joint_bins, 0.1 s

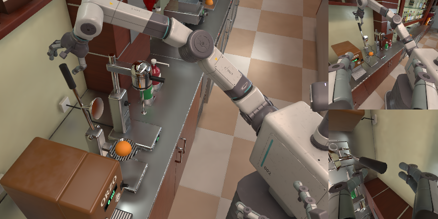R joints -32 142 25 36 -64 79 -156, 623 -632 1567, 42 -41 -81, 57 -57 59, 70, tips 0 -44 146, 12 43 146, -12 43 146. L joints 76 38 -19 100 -56 88 -109, 348 118 1630, -6 -95 -32, -100 6 0, 126, tips 0 75 145, 12 -74 147, -12 -74 147. Torso joints 426. Camera 684 276 2203, -31 -62 -72, -89 45 1

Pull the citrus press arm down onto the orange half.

129 127 127 131 127 127 130 125 128 132 128 128 124 128 128 124 128 128 128 128 128 128 128 128 255 128 128 128 128 128 128 128 128 128 128
